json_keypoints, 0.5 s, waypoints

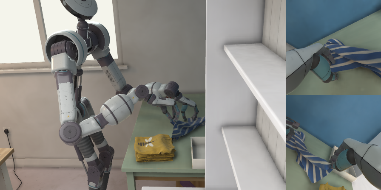R 631 -150 943, 31 4 -95, 94 14 32, 0, tips 21 47 154, 31 62 155, 6 62 154. L 687 166 801, 0 0 -100, -89 -45 0, 38, tips 22 -29 153, 30 -87 154, 6 -88 154. Base. Camera 907 -1690 1685, -26 90 -35, 96 26 -7
{"right": {"points": [593.4, -155.4, 1056.9, 621.5, -151.6, 939.8, 640.3, -148.7, 946.1], "thumb": [20.8, 47.3, 154.4], "index": [31.4, 61.6, 154.7], "middle": [5.9, 62.2, 154.4]}, "left": {"points": [686.6, 166.1, 920.6, 660.4, 152.5, 800.7, 712.7, 178.6, 800.5], "thumb": [21.5, -28.6, 153.3], "index": [29.8, -87.4, 154.4], "middle": [6.0, -87.6, 154.1]}, "base": [0.0, 0.0, 0.000]}

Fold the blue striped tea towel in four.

{"right": {"points": [593.4, -155.4, 1056.7, 621.6, -151.5, 939.7, 640.3, -148.6, 946.0], "thumb": [25.7, 82.9, 138.8], "index": [28.0, 39.7, 144.3], "middle": [6.7, 52.7, 149.1]}, "left": {"points": [686.8, 166.1, 916.5, 662.9, 153.9, 796.6, 710.1, 177.5, 796.4], "thumb": [21.4, -32.5, 153.3], "index": [29.8, -84.2, 154.4], "middle": [6.0, -83.6, 154.3]}, "base": [-0.9, 0.5, 0.000]}
